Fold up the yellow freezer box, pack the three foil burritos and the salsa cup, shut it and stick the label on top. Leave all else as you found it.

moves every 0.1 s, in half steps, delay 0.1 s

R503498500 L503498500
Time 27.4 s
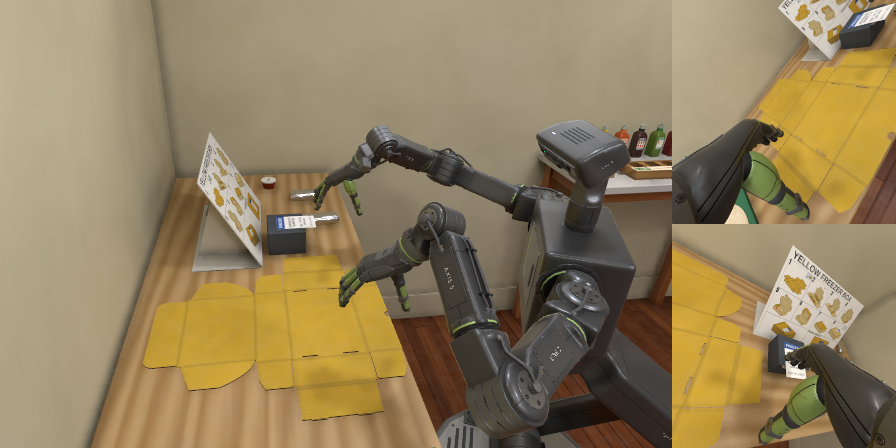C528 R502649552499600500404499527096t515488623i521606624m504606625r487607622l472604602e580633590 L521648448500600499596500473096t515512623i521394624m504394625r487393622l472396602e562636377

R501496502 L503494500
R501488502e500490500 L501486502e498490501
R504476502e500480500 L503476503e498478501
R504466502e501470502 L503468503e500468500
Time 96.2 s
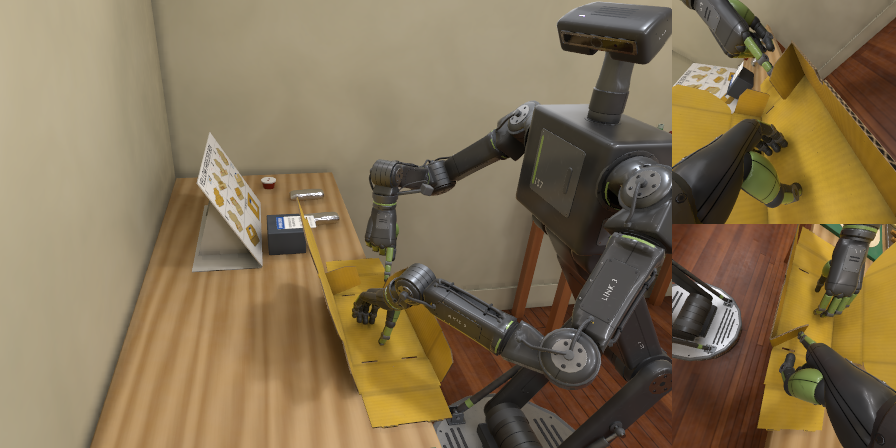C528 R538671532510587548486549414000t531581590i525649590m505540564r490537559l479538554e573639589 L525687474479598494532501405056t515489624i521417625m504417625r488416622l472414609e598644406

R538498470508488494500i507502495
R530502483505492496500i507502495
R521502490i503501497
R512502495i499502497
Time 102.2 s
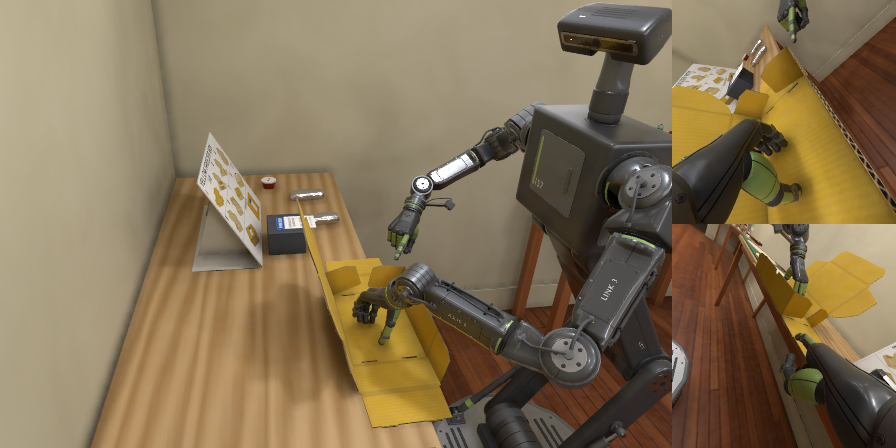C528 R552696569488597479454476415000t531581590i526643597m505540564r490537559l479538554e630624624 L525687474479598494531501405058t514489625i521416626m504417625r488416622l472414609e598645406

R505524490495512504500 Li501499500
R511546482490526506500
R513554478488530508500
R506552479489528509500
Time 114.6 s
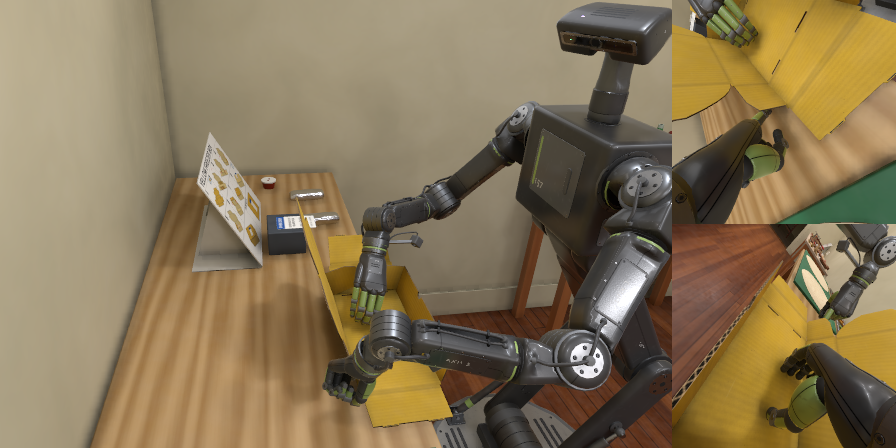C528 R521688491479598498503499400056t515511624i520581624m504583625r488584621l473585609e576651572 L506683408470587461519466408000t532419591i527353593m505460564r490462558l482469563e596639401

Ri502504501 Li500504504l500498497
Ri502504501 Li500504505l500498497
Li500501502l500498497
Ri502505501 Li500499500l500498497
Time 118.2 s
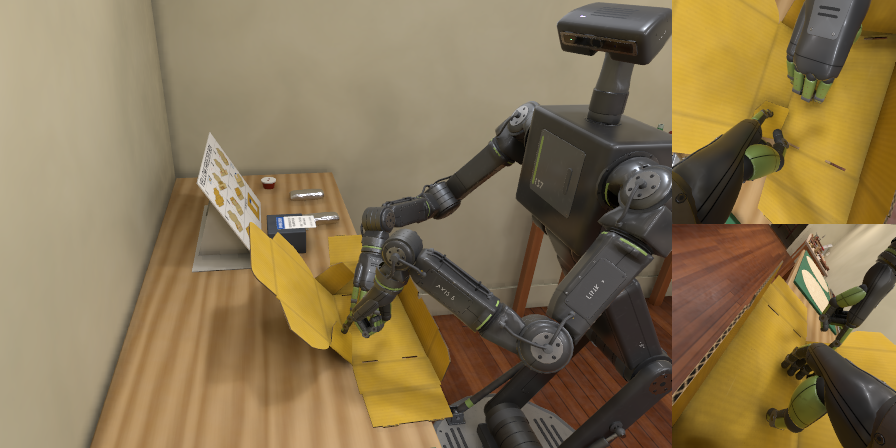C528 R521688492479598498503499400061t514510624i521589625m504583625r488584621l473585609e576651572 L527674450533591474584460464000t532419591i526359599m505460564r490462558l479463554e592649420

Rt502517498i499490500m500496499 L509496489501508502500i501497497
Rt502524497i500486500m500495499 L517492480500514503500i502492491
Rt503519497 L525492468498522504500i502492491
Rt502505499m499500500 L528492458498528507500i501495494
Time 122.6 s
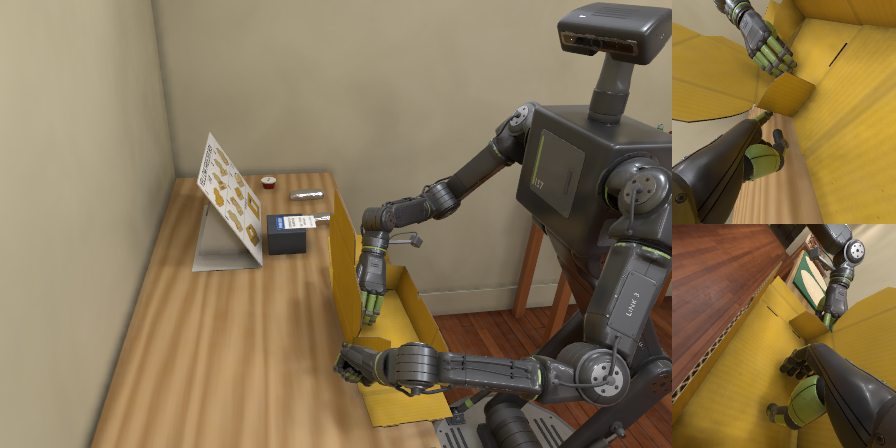C528 R521687491479598498503499400051t516515624i521580625m504582625r488584621l473585609e576651572 L509686428454589500527514405000t532419591i528355596m505460564r490462558l479463554e608650404

Rt499493500 L497498503i500496495
Rt498492500i501502500 L494498502i500496495
Rt498492500i501503500 L493500501i499497494
Rt499492500 L494502492i499497495
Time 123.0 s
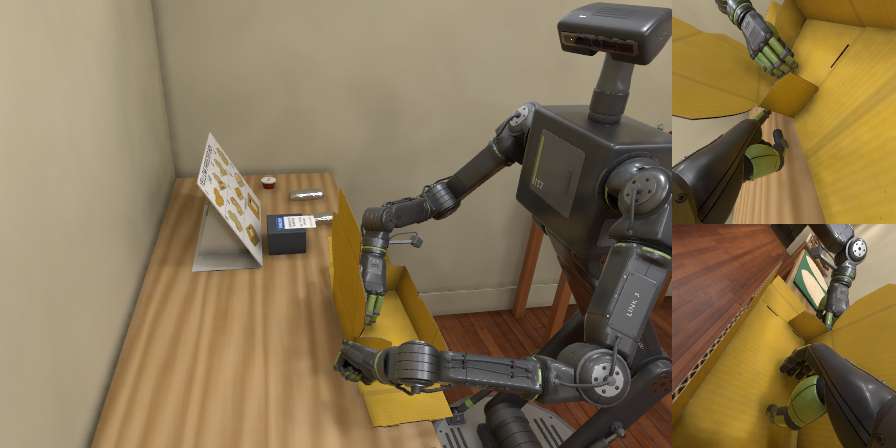C528 R521687491479598498503499400053t515513624i521580625m504582625r488584621l473585609e576651572 L508686428455589500527514405000t532419591i527352591m505460564r490462558l479463554e607650404

Rt499492500i501503501 L494500481i499503503
Ri501503501 L506498464500498497500i500506508
Rt500493500i501504501 L524496454500496494500
L551494454498490488500
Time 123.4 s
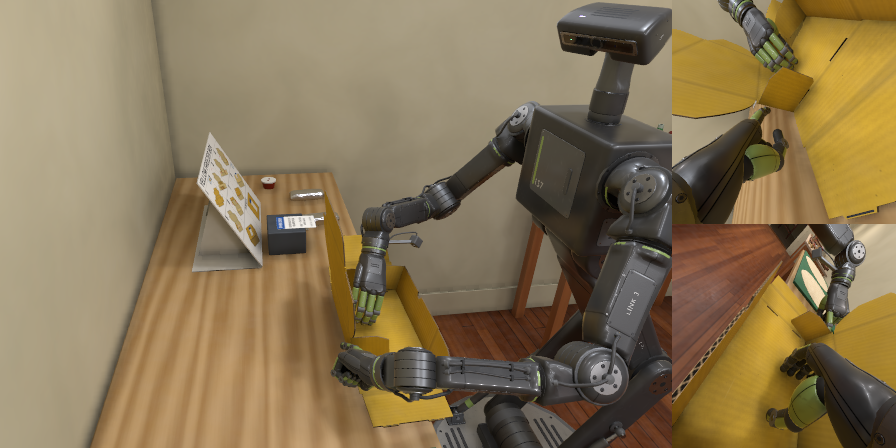C528 R521688491479598498503498400059t514508624i521581625m504582625r488584621l473585609e576651572 L508687422456590500528514405000t532419591i526355595m505460564r490462558l479463554e608648401

Rt501497500i501504501 L574490461496486483500
L590486471495482478500
Rt501499501i501505501 L595486479495480475500
Rt502500501 L598486482495478475500e574490466
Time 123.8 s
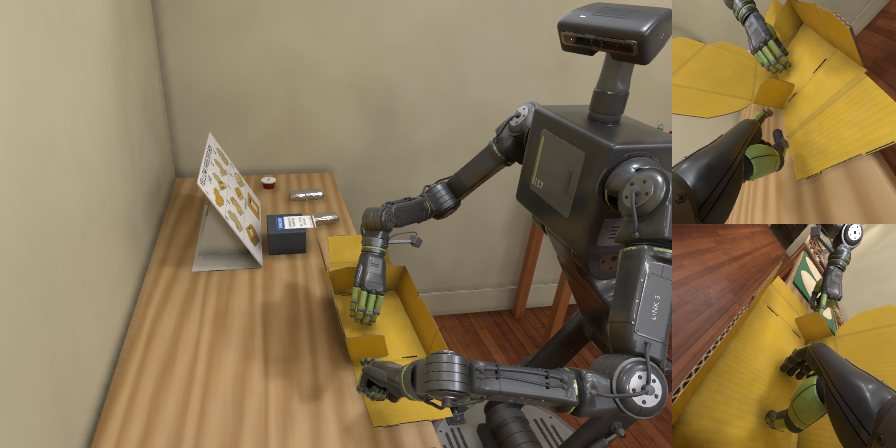C528 R521687491479598497503498400060t514507624i521581625m504582625r488584621l473585609e576651572 L526685414469595493540506409000t532419591i527357597m505460564r490462558l479463554e623647392

Rt502500500i502505500 L601486483496478474500e573484469
Rt502501500i502505500 L599486484495480473500e568476469
Ri502505500 L597488488495480473500
Rt502501500 L598492498495478473500
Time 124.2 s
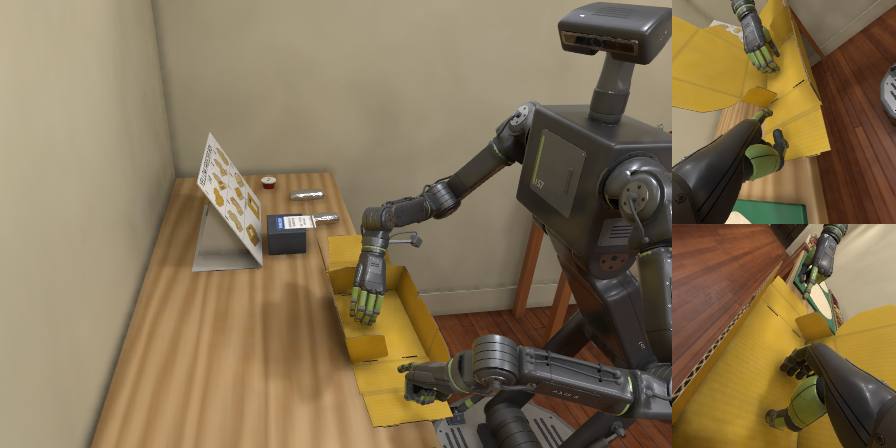C528 R521687491479598498503498400059t514508625i521582625m504582625r488584621l473585609e576650572 L546682410487598486553495415000t532419591i527357597m505460564r490462558l479463554e636644387

Rt502502500 L597496507495478473500
Ri501505501 L589502521495480475500
Rt503503500 L575508533496484480500
L543512542497490484500
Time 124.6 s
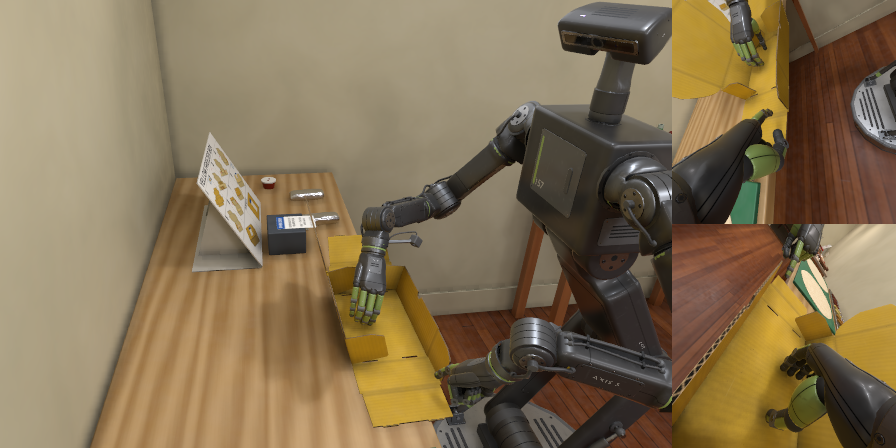C528 R521687492478598498503498400059t514509624i521583625m504582625r488584621l473585609e576650572 L571682413510598481564479426000t532419591i527357597m505460564r490462558l479463554e651637383

Rt503503500i501505500 L509512542498494488500e483526517
Rt503503500 L472506532499500493500e456532519
L447498518499506496500e433526517
Rt503503500 L435486513496508495500
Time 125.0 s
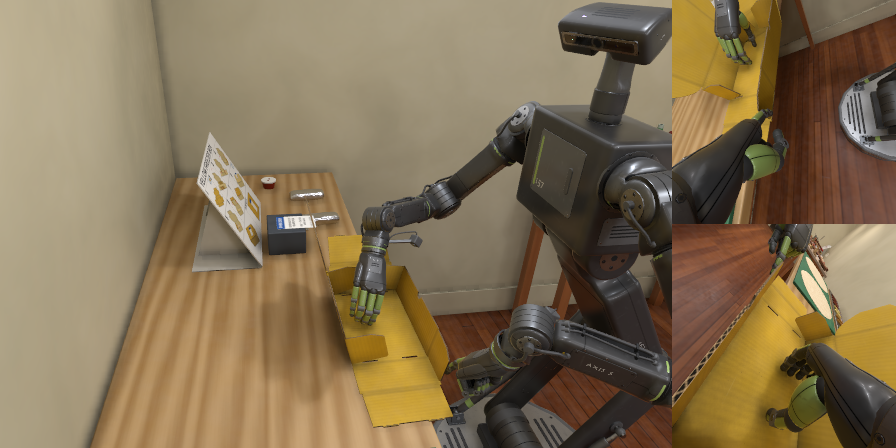C528 R521687492478598498503498400058t514510624i521583625m504582625r488584621l473585609e576650572 L571684420518596480565473429000t532419591i527357597m505460564r490462558l479463554e643643386

L432478516495510497500
L437472527493510495500i499500501
Rt503504500 L446466538491512492500i498501501
L458462549489514491500i498499500
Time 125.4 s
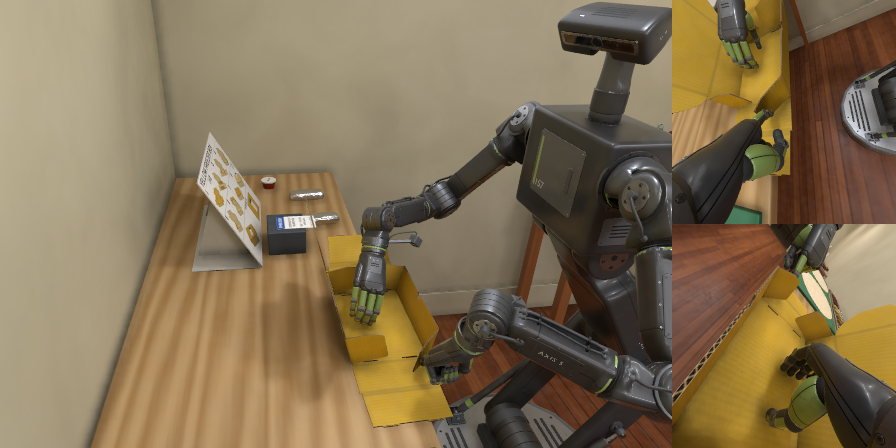C528 R521688492478598498503498400059t515509624i521583625m504582625r488584621l473585609e576650572 L557679424520594474558467425000t532419591i527358599m505460564r490462558l479463554e623645391

L471462559489514491500i499496496
L488466566489516491500i501494492e424488525
Rt503505501 L503472566488518489500i503496495e432474513
L516482560488516489500i505496495e445474510
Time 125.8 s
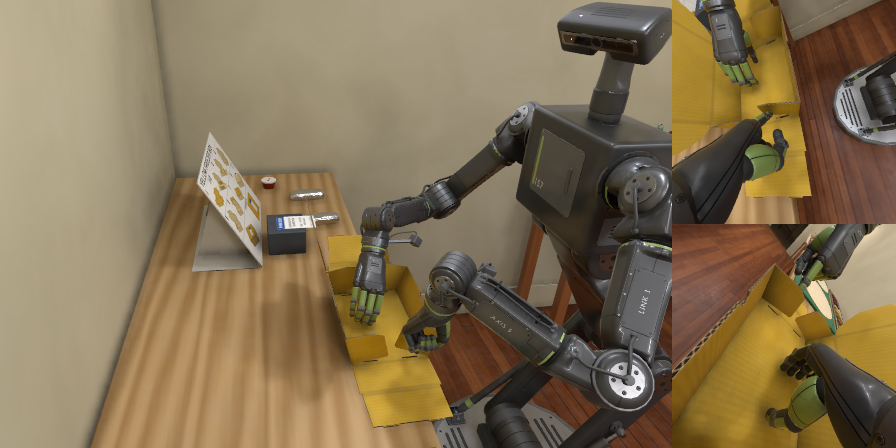C528 R521688492479598498503498400058t515510624i521584625m504582625r488584621l473585609e576651572 L552671437524590463546456423000t532419591i525356597m505460564r490462558l479463554e605642396

Ri501503501 L523490552491514489500i506497495e459480511
L525498539494512492500i505497495e473484505
Rt503505500 L522502526496508495500i503497495e486486496
L517502514i500496494e494488492
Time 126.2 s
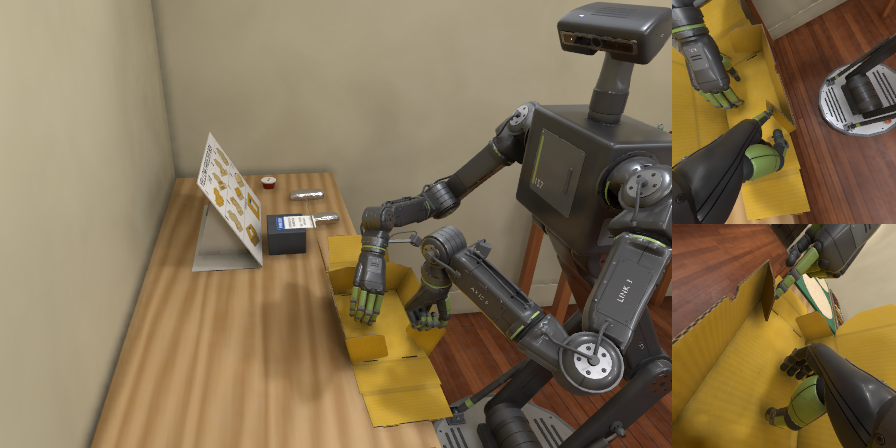C528 R521687492479598498503499400058t515510625i521583626m504582625r488584621l473585609e576650572 L557670446525585454535448422000t532419591i530355595m505460564r490462558l479463554e599638397

Rt503505499 L511502507i497496494e498488491
Li495496494e498488491
Ri501503500 Li494496494
Ri501503500 L500500500e495488491
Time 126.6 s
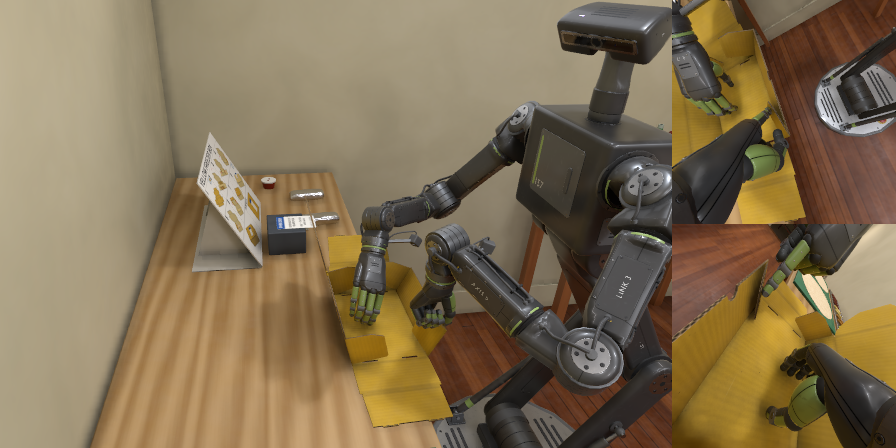C528 R521687492479598497503498400056t516512624i521583626m504582625r488584621l473585609e576650572 L559670448525585454534447422000t532419591i525352591m505460564r490462558l479463554e598636396

Rt502502500 Li500497495e494486490
L497498497i506500500
L494496492501498502500i510503504
L487496482503496503500i510505507
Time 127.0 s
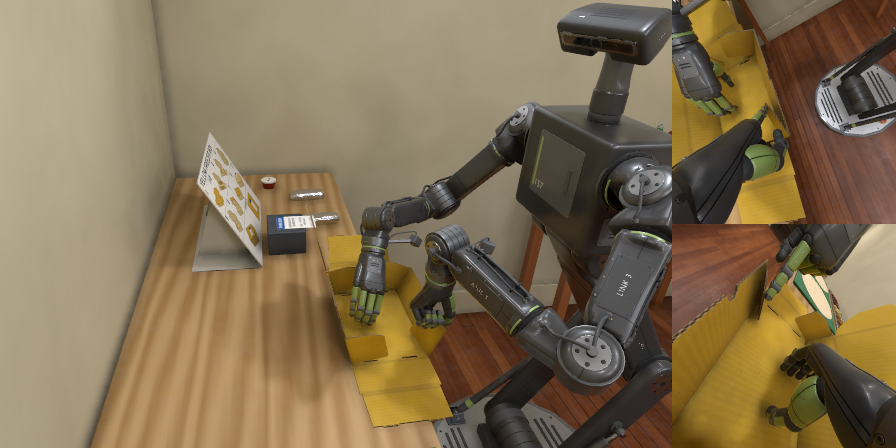C528 R521687492479598498503498400056t516512624i521583625m504582625r488584621l473585609e576651572 L559670448525585454534448422000t532419591i526350587m505460564r490462558l479463554e598634394

Rt502501501 L483496470507492505500i509506508
Ri500502500 L481496456509488508500i503503504
L483498449509486511500i496501501
Rt501500501 L491504450509486511500i492499500
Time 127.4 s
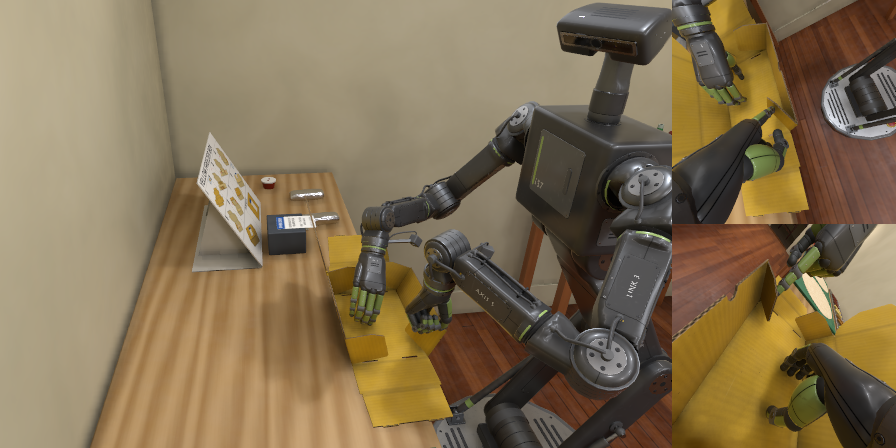C528 R521687492479598498503499400056t516512624i521583625m504582625r488584621l473585609e576651572 L555669442525588459541452422000t532419591i535356595m505460564r490462558l479463554e601633390

L501508457508488509500i494498498
L504508468505492506500i497497496
Rt502500500i501503501 L503508476504494505500i499498498e532502488
L506508482504496502500e528504492
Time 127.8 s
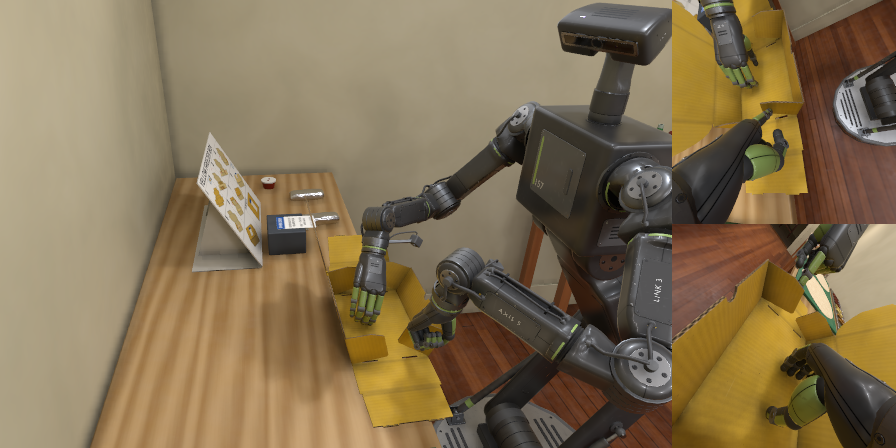C528 R521687491479598499503499400056t515512625i521582625m504582625r488584621l473585609e576650572 L555671432522592467551461424000t532419591i527355595m505460564r490462558l479463554e613631382

L507508484504496502500
L507510481503496503500i500501501
Rt501500500 L510512478504496505500i500502502
Ri501504500 L516516476508494506500i500502502
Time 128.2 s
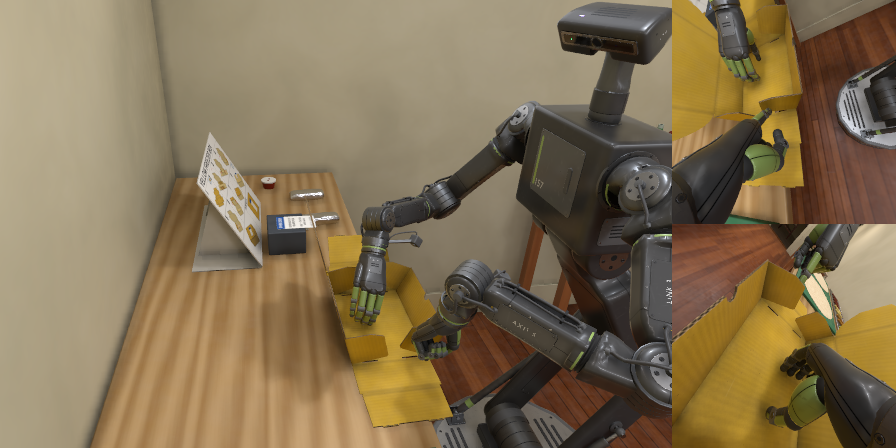C528 R521687491479598498503499400056t515511625i521582626m504582625r488584621l473585609e576650572 L556674428521593471555464424000t532419591i527355595m505460564r490462558l479463554e619630379

Rt501499499 L525524474513492510500
L535530470519492516500
Rt501499500 L539530472521492519500
L523518483513494512500
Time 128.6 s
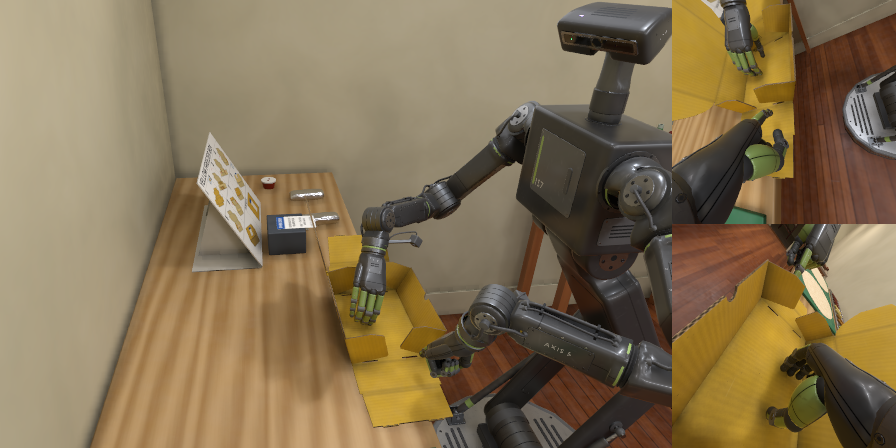C528 R521688491479598498503498400057t515511624i521582625m504582625r488584621l473585609e576650572 L561679423515597481561476424000t532419591i527357597m505460564r490462558l479463554e631626374

Ri502505501 L505504496
hold
hold
hold
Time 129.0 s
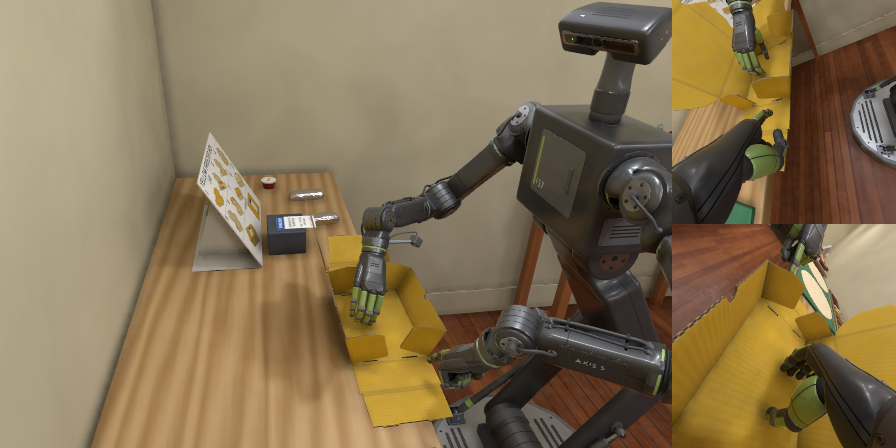C528 R521687491479598498503498400056t515511624i521582625m504582625r488584621l473585609e576650572 L564681421510599487564484425000t532419591i527357597m505460564r490462558l479463554e638621372

L503502500501500502500
L521518488511496509500
L539534475521492519500
Ri501506500 L545536472525490523500
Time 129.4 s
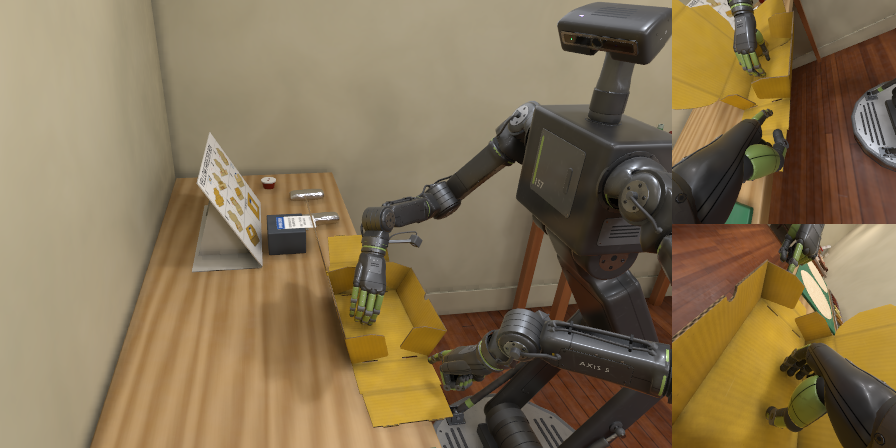C528 R521687491479598497503498400056t515511624i521582626m504582625r488584621l473585609e576650572 L567684419505600493566491425000t532419591i527357597m505460564r490462558l479463554e645614369

Rt500498501 L542534472524490522500
L536532475521490519500e529460494
L529530475517490517500e538494505
L529530478514492514500e553526516
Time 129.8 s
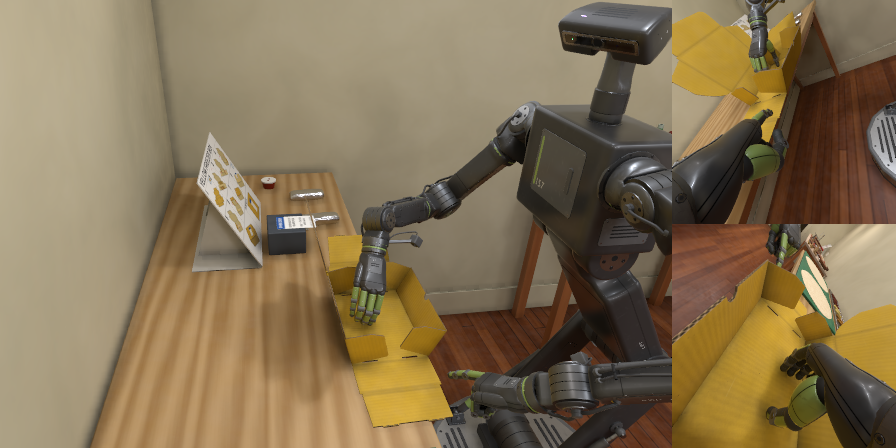C528 R521687491478598498503499400056t515511625i521582626m504582625r488584621l473585609e576651572 L575691415491599509570513430000t532419591i527357597m505460564r490462558l479463554e651604367

L524522485511494509500e552532518
L513510494e529520512
Rt501497500 L500500500501500502500e508504504
hold
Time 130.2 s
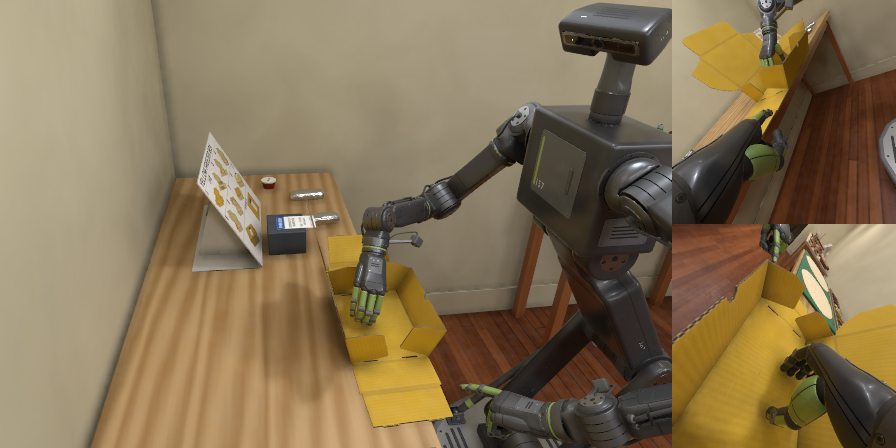C528 R521687491478598498503499400056t515512625i521582625m504582625r488584621l473585609e576650572 L579695412482597517572524435000t532419591i527357597m505460564r490462558l479463554e660609371

hold
Ri502507500
Rt501497499
hold
hold
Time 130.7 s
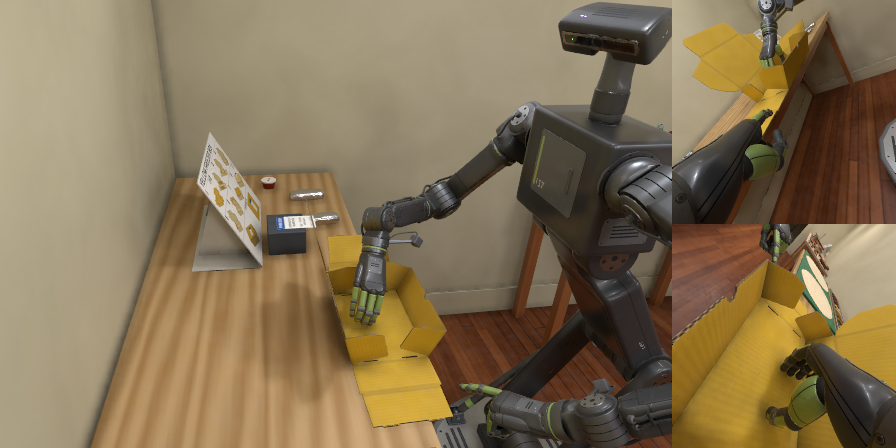C528 R521687491478598498503498400057t515511624i521582625m504582625r488584621l473585609e576650572 L579695412482597517571525435000t532419591i527357597m505460564r490462558l479463554e660609371

Rt501497500 L497500503
hold
hold
hold
L506524513502486506500
